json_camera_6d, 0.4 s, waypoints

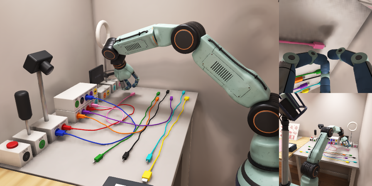R -44 -35 1237, 30 62 73, 42 -77 48, 6, tips 0 -6 133, 12 6 143, -12 6 143. Base. Camera 446, -2 -94 -35
{"arm": {"position": [-0.044, -0.035, 1.237], "rotation": [-0.859, -0.162, 0.487, 0.419, -0.768, 0.484], "gripper": 0.006, "thumb": [0.000, -0.006, 0.133], "index": [0.012, 0.006, 0.143], "middle": [-0.012, 0.006, 0.143]}, "base": [0.000, 0.000, 0.000]}

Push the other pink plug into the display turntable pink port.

{"arm": {"position": [-0.044, -0.035, 1.237], "rotation": [-0.859, -0.162, 0.486, 0.419, -0.768, 0.484], "gripper": 0.010, "thumb": [0.000, -0.005, 0.132], "index": [0.015, 0.008, 0.146], "middle": [-0.015, 0.008, 0.147]}, "base": [0.000, 0.000, 0.000]}
